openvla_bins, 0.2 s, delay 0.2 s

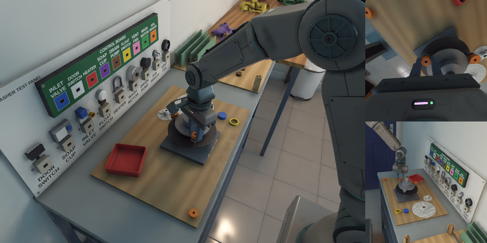R 41 40 776, -4 72 69, -60 -57 56, 25. Base. Camera 1527, 4 -72 -69

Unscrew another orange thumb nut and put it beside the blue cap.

128 128 128 131 89 90 0 128 128 128
